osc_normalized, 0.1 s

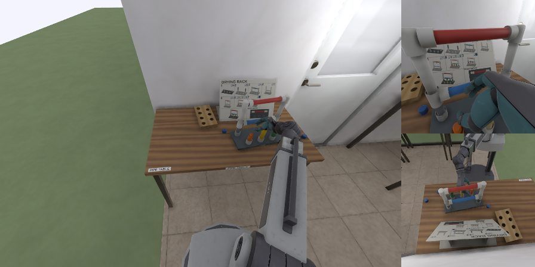R 707 -84 142, 23 61 -76, 95 -32 3, 41, tips 15 20 122, 24 76 123, 7 76 123, -9 32 80, -15 31 68. Base. Camera 29 180 776, 67 8 -74, 12 -99 0

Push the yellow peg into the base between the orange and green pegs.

[0.001, -0.001, 0.010, 0.000, 0.000, 0.000, 0.13, 0.000, 0.000, 0.000, 0.000, 0.000, 0.000, 0.000, 0.000, 0.000, 0.000, 0.000, 0.000, -0.012, 0.003, 0.006, 0.000, 0.000, 0.000]
